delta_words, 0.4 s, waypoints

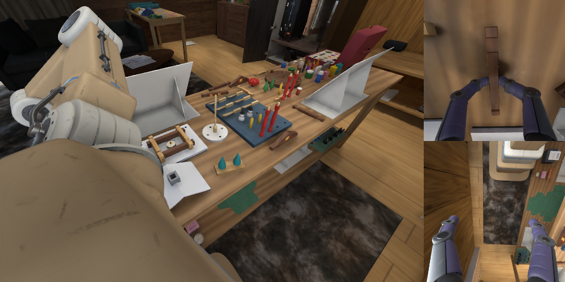R 383 233 -33, 0 100 0, -57 0 82, 126, tips 0 -74 146, 0 74 147. L -394 518 312, 0 100 0, -56 0 83, 12, tips 0 14 145, 0 -15 146. Base. Head 55 45. Camera 538, 0 71 70, 100 0 0

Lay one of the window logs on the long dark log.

R right 0 tipaway 0 L right 26 up 50 away 27 close 12t500481491i500528486 B500500500
